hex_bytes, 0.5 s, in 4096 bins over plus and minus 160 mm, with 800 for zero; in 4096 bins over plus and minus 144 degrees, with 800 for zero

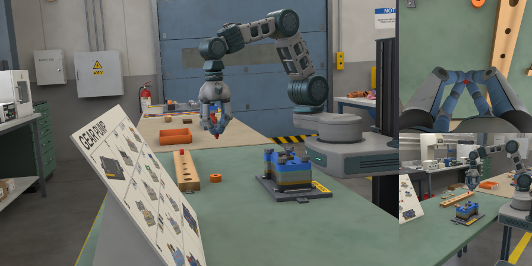R 45 198 1297, -1 100 0, -77 -1 64, 9, tips 0 -13 157, 14 0 157, 0 16 157, -15 0 157. Base. Camera 1177, -1 16 99, 100 6 0

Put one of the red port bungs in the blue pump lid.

91F2437CF800800800FFF800800800800800800800800800800800800800800800
